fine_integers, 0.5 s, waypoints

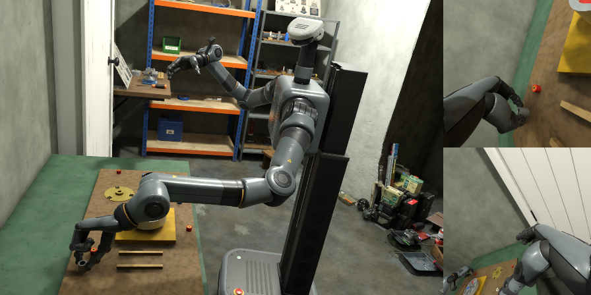R 509 -103 351, -3 92 -38, 100 1 -5, 96, tips 17 -13 122, 29 106 124, 6 107 125, -18 107 121. L 600 699 43, 25 44 -86, -96 24 -15, 5, tips 16 -30 124, 25 -59 125, 6 -44 69, -13 -40 61. Camera 322 1357 648, -1 -92 -38, -99 -5 13
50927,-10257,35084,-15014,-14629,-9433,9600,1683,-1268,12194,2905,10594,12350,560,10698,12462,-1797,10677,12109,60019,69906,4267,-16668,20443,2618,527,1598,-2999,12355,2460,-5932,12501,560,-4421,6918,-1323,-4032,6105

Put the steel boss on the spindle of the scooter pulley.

50882,-10273,35105,-15010,-14630,-9435,9600,1682,-1267,12194,2905,10594,12350,560,10697,12462,-1797,10676,12109,57312,63768,8267,-14360,22045,1883,0,1825,-3958,12139,2361,-4886,12137,560,-4476,6426,-1324,-4084,5804
